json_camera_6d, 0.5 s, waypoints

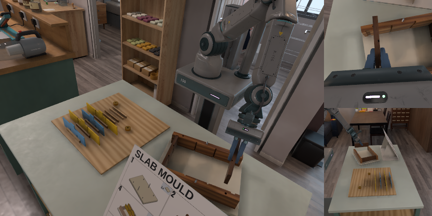R 243 170 685, -32 94 9, -89 -33 31, 11. Base. Camera 1454, 9 -80 -59
{"arm": {"position": [0.243, 0.170, 0.685], "rotation": [-0.325, -0.015, -0.946, -0.890, -0.333, 0.311], "gripper": 0.011}, "base": [0.000, 0.000, 0.000]}

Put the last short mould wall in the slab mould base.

{"arm": {"position": [0.261, 0.195, 0.683], "rotation": [-0.262, 0.009, -0.965, -0.924, -0.292, 0.248], "gripper": 0.000}, "base": [0.000, 0.000, 0.000]}
